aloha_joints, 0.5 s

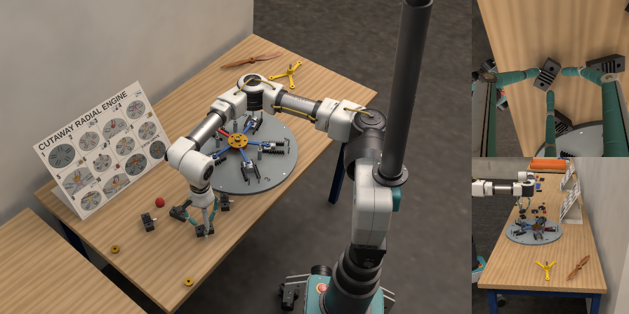R joints 95 25 -88 93 -92 91 -48, 528 7 34, 0 0 -100, 44 -90 0, 45, tips 0 -28 200, 25 14 199, -25 14 199. Torso joints 252. Base. Camera 273 819 1346, 12 -64 -76, -99 -17 -1
[1.654, 0.432, -1.541, 1.616, -1.614, 1.581, -0.843, 0.26, 0.000, -0.028, 0.200, 0.025, 0.014, 0.199, -0.025, 0.014, 0.199, 0.252, 0.000, 0.000, 0.000]

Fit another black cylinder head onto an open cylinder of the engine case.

[1.654, 0.432, -1.541, 1.616, -1.615, 1.581, -0.844, 0.20, 0.000, -0.027, 0.200, 0.019, 0.011, 0.199, -0.018, 0.011, 0.199, 0.252, 0.000, 0.000, 0.000]
